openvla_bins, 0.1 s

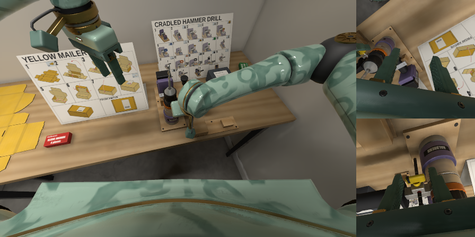R 25 -28 513, -10 9 99, -98 19 -11, 42. L -181 -119 355, 1 52 86, -85 -45 28, 50. Base. Camera 554, 0 -51 -86

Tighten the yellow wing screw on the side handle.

128 128 128 128 128 128 97 127 128 128 128 128 128 117 128 128 128
